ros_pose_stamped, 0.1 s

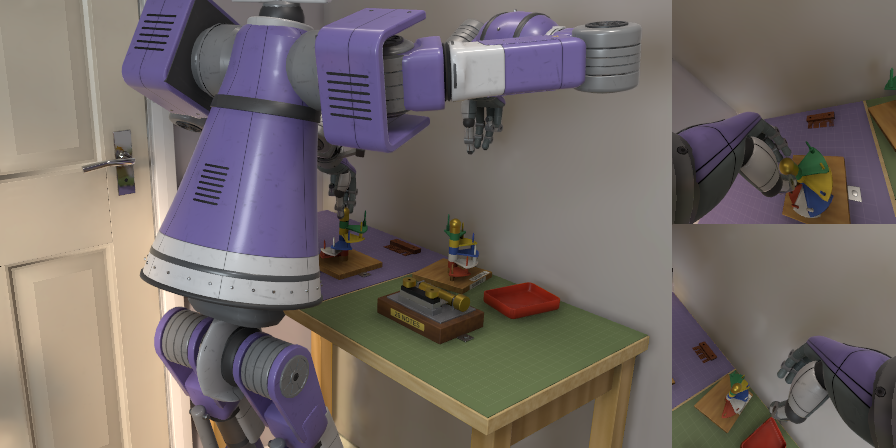R 430 -171 1107, 0 0 -100, 100 0 0, 35, tips 15 22 124, 24 72 125, 7 72 125, -10 40 66. L 403 115 930, 0 -1 -100, -96 -28 0, 27, tips 15 -26 124, 24 -68 125, 6 -68 125, -10 -40 66. Base. Camera -917 -731 1420, 79 52 -32, 55 -83 1
right_pose: {position: {x: 0.4299, y: -0.1711, z: 1.1072}, orientation: {x: 0.707, y: 0.707, z: -0.002, w: 0.000}}
right_gripper: {position: 0.0354}
right_thumb: {thumb_x: 0.0154, thumb_y: 0.0216, thumb_z: 0.1241}
right_index: {index_x: 0.0237, index_y: 0.0720, index_z: 0.1253}
right_middle: {middle_x: 0.0067, middle_y: 0.0720, middle_z: 0.1251}
right_ring: {ring_x: -0.0097, ring_y: 0.0403, ring_z: 0.0661}
left_pose: {position: {x: 0.4032, y: 0.1154, z: 0.9303}, orientation: {x: 0.800, y: -0.600, z: 0.005, w: 0.004}}
left_gripper: {position: 0.0271}
left_thumb: {thumb_x: 0.0145, thumb_y: -0.0258, thumb_z: 0.1242}
left_index: {index_x: 0.0236, index_y: -0.0680, index_z: 0.1250}
left_middle: {middle_x: 0.0059, middle_y: -0.0678, middle_z: 0.1253}
left_ring: {ring_x: -0.0100, ring_y: -0.0400, ring_z: 0.0656}
base: {forward: 0.0000, left: 0.0000, turn_left: 0.000}

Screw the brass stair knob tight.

right_pose: {position: {x: 0.4298, y: -0.1712, z: 1.1064}, orientation: {x: 0.707, y: 0.707, z: -0.002, w: -0.001}}
right_gripper: {position: 0.0352}
right_thumb: {thumb_x: 0.0153, thumb_y: 0.0221, thumb_z: 0.1238}
right_index: {index_x: 0.0236, index_y: 0.0720, index_z: 0.1252}
right_middle: {middle_x: 0.0067, middle_y: 0.0727, middle_z: 0.1251}
right_ring: {ring_x: -0.0097, ring_y: 0.0403, ring_z: 0.0662}
left_pose: {position: {x: 0.4031, y: 0.1155, z: 0.9293}, orientation: {x: 0.902, y: -0.432, z: 0.002, w: 0.003}}
left_gripper: {position: 0.0268}
left_thumb: {thumb_x: 0.0147, thumb_y: -0.0259, thumb_z: 0.1242}
left_index: {index_x: 0.0235, index_y: -0.0671, index_z: 0.1249}
left_middle: {middle_x: 0.0059, middle_y: -0.0672, middle_z: 0.1253}
left_ring: {ring_x: -0.0101, ring_y: -0.0399, ring_z: 0.0657}
base: {forward: -0.0001, left: 0.0000, turn_left: 0.000}
